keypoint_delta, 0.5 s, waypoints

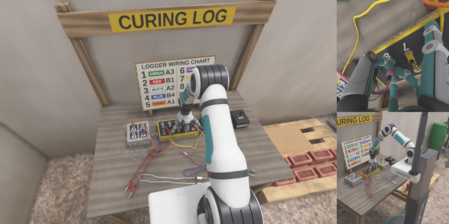R 113 894 631, 6 100 1, -25 0 97, 7, tips 0 -13 133, 100 -32 140, 6 6 130, -6 12 134, -95 -31 143. Base. Camera 976, 0 76 64, 100 0 0

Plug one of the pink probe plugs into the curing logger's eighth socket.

R510477501492500482485500511t500493500i516495486m505508503r495503499l483495488 B500500500
